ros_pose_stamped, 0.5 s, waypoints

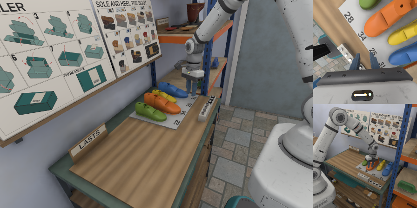R 540 -84 115, -3 10 -99, 96 -28 -5, 29. Base. Camera 145 565 501, 61 -61 -51, -73 -68 -7
pose: {position: {x: 0.5401, y: -0.0841, z: 0.1150}, orientation: {x: -0.799, y: -0.599, z: -0.020, w: 0.048}}
gripper: {position: 0.0285}
base: {forward: 0.0000, left: 0.0000, turn_left: 0.000}

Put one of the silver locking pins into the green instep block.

pose: {position: {x: 0.4473, y: -0.0465, z: 0.0871}, orientation: {x: -0.622, y: -0.783, z: -0.001, w: 0.003}}
base: {forward: 0.0001, left: 0.0000, turn_left: 0.000}
